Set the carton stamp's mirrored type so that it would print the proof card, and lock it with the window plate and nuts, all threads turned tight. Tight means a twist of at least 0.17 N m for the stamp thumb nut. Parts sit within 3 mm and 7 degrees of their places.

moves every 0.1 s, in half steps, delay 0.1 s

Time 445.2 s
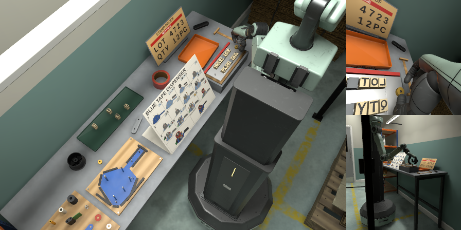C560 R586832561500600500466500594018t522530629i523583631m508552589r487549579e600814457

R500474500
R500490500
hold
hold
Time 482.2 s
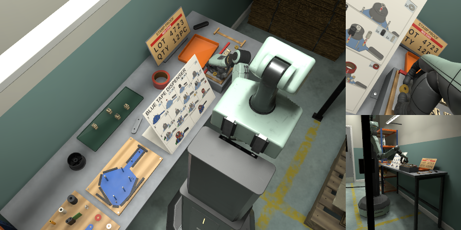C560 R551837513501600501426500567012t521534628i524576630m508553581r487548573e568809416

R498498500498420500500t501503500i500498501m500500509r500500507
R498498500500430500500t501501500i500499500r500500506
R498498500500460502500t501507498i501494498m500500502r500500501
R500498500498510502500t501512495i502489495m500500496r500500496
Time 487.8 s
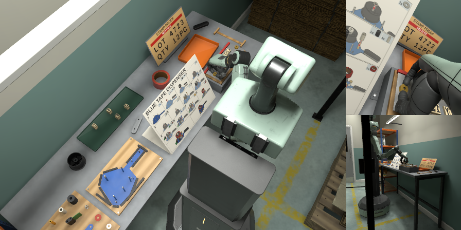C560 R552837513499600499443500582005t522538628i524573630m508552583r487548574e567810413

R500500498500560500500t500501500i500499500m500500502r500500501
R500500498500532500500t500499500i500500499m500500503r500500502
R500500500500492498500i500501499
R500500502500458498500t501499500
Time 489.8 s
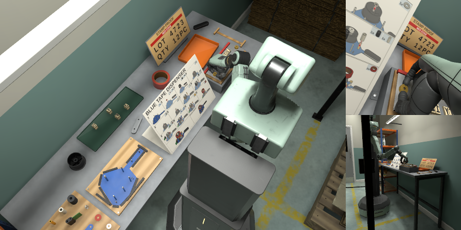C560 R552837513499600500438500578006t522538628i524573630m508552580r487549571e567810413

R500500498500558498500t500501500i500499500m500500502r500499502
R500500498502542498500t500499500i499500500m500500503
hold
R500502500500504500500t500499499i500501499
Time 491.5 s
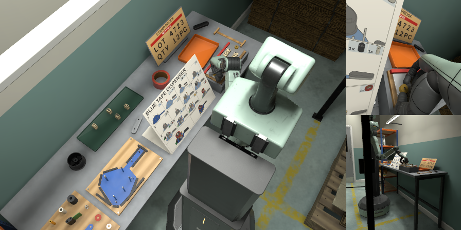C560 R552837513500600500473500596012t522535628i524578630m508552589r487548579e563813406

R500498504500432500500
R500500502500426500500
R498500502498422500500
R498498502498418500500
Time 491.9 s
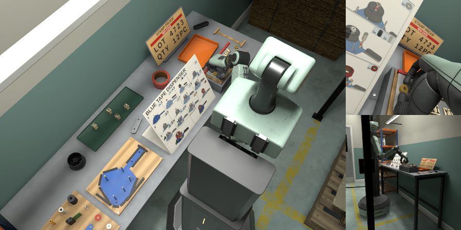C560 R552837513501600501431500572012t522535628i524578630m508552590r487548579e567810414

R500498502498418502500t501501501i500499501
R498500500498426502500t500504501i500496501
R498498500500442502500t500504499i500496499m500500499
R498498500500486500500t500499500i500499500m499500500
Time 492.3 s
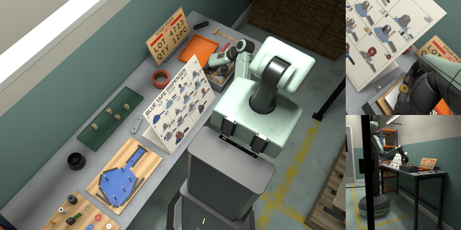C560 R551837513500600500404500527011t522535629i524578631m508552590r487548579e570801430

R500498500498534500500t500501499i500497499
R502500498498564500500t500506497i501493497m500500497r500500497
R502500498500578500500t501511495i502490495m501500496r500500496
R502500498500582500500t501508497i501492497m501500496
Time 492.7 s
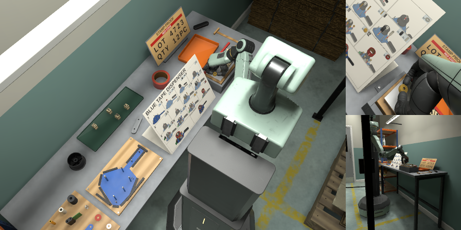C560 R551837513500600500406500535006t522537628i524573630m508552588r487548578e570803426

R502500498502582500500m500500496r500500497
R502500496502578500500t501506498i501494498m500500496r500500497
R500500496500574500500t501504498i501496498
R500500498500566498500t500501499i500498499m500500501r500500501
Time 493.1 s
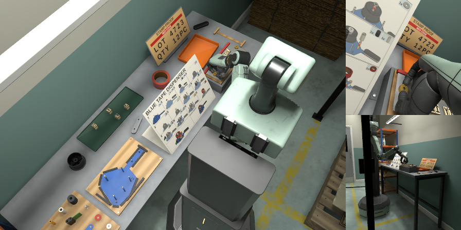C560 R552837513500600500438500578005t522538628i524573630m508552583r487548574e566811411

R500500498502550498500t500499500i500500499m500500503r500500502
R500500498502512498500
R500500500500472500500t500499500i500501500
R500500502500446500500t500499500
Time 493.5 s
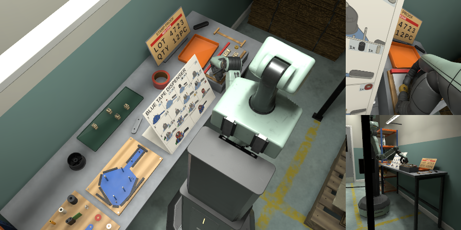C560 R552837513500600500475500597007t521537628i524574630m508552584r487548575e563813406

R500500502500432500500t501497500i500502500
R498500502500426500500
R498500502500422500500t500499500
R498498502498418500500i500502500m500500502r500500502
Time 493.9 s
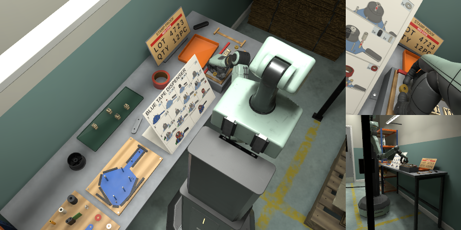C560 R552837513500600500437500577010t522535628i524576630m508552585r487548575e567810414

R500498500498418500500t500501501i500499501m500500505r500500505
R498498500498426502500t501504501i500498501
R498498500498440502500t501504499i500496499m500500502r500500502
R500498500500486500500t501500500i500499500
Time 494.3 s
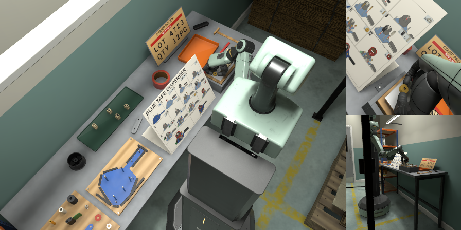C560 R551837513500600500402500520009t522535629i524576631m508552589r487548579e570801429

R500500500500536500500t500502498i500496498m500500499r500500499
R502500498500566500500t500506497i501493497m500500496r500500497
R502500498500578500500t501508496i502492496r500500496
R502500498500582500500t501506498i501494497m500500496
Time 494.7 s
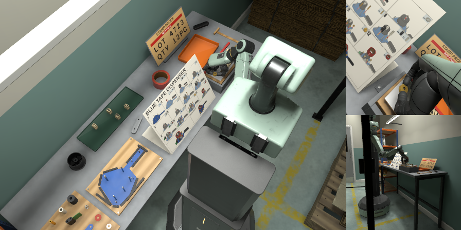C560 R551837513500600500404500528007t522537628i524573630m508552588r487548579e570804426

R502500498500582500500i501494498m500500496r500500497
R500500498500578500500t501504499i501495498m500500496r500500497
R500500498502574500500t501503499i501496499
R500500498502564500500t500501499i500499499m500500501r500500501
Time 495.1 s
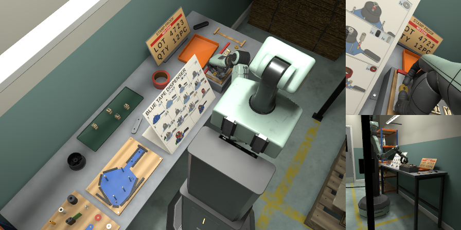C560 R552837513500600499438500578005t522538628i524573630m508552583r487548574e566811412

R500500498500550498500t500500499i499500500m500500503r500500502
R500500498500512498500i500501500
R500498500502472500500t500499500m500500501
R500500502500446500500t500498500i500501499
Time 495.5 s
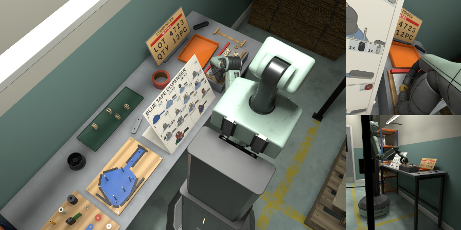C560 R552837513500600500475500597006t522538627i524574630m508552584r487548575e563813406

R500500502500432500500t500497501i499502499
R500500502500426500500
R498500502500422500500t500499500i500501500
R498500502500418500500i500502500m500500501r500500502
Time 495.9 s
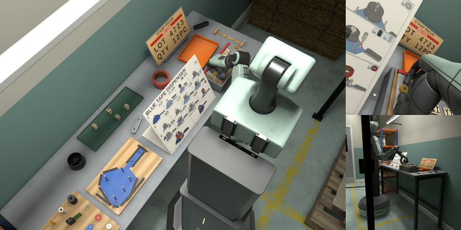C560 R552837513500600500431500572011t522535628i524576630m508552584r487548575e567810414

R498498500498418500500t500501501i500500501m500500506r500500505
R498498500498426502500t500504501i500497501
R498498500498440502500t501504499i501496499m500501502r500500501
R500498500498486500500t502510496i502490496m500500497r500500497
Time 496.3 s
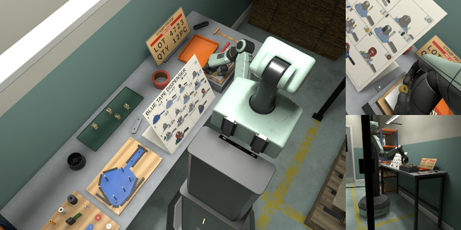C560 R551837513500600501402500520009t522536629i524576631m508552589r487548579e570801429

R500500500498534500500t501512494i502489494m500500496
R502500498500564500500t500508496i501493496m500500496r500500496
R502500498500580500500t501509497i501492497m500500496r500500497
R502498500500582500500t501508497i501493497m500500496r500500497
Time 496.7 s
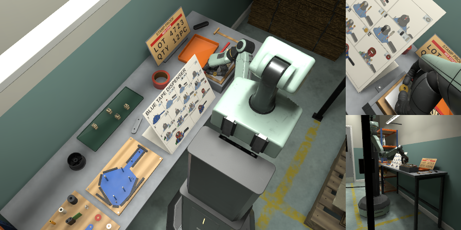C560 R551837513500600500406500535006t522538627i524573629m508552585r487548576e570803426

R502500500502580500500t502506498i501494498m500500496r500501497
R502500498502578500500t502505498i501496498m500500496r500501497
R502500498500574500500t501503499i500497499
R500500498500562498500t500501500i500499500m500500501r500499500
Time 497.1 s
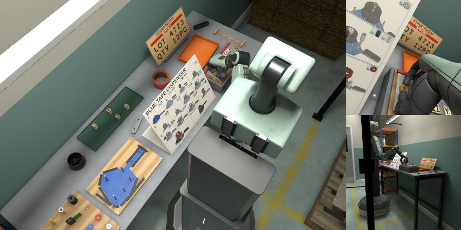C560 R552837513499600500444500583005t522538628i524573630m508552580r487549571e566811411

R500500498502550498500t499500500i500499500m500500503r500499502
R500500498502530498500t500499500i500500499
Ri500501500m500500501
R500502500500502500500t501499500
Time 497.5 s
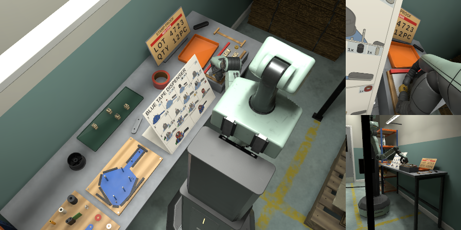C560 R552837513500600500479499598007t521538628i524574630m508552581r487548573e563813405

Rt500497501i500502500
Rt500497500i500503499
Ri500502500
Rm500500504r500500503
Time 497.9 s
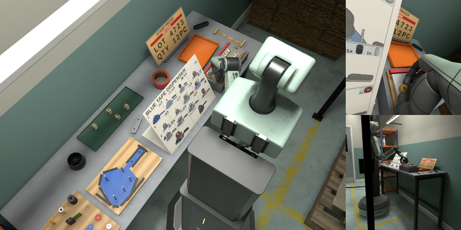C560 R552837513500600500480499598011t521534628i524577629m508552582r487548573e563813405

R500500500500490500500t501500500i500501501m500500506r500500505
R500500500500470500500i499501500m500500506r500500505
R500500502498452500500
R500500502498438500500m499500502r500500502
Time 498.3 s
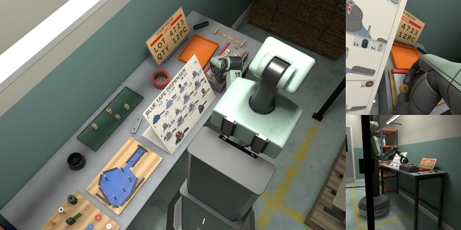C560 R552837513500600500465500594012t522534628i523578630m508552588r487548578e564813406

R500498504500428500500
R500498502500422500500
R498498502500420502500
R498498502500418502500
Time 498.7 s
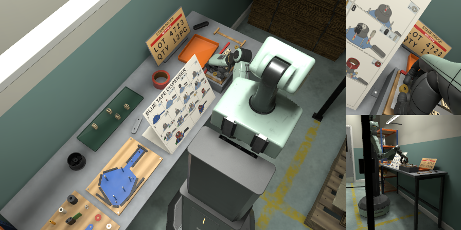C560 R551837513501600500425501567012t522534628i523578630m508552589r487548579e568809416

R498498500498422500500t500503501i500498501
R498500500498430500500t500501500i500499500
R498498500498460502500t501507497i501493497m500500498r500500498
R500498500500512502500t501514494i502487494m501500496r500500496
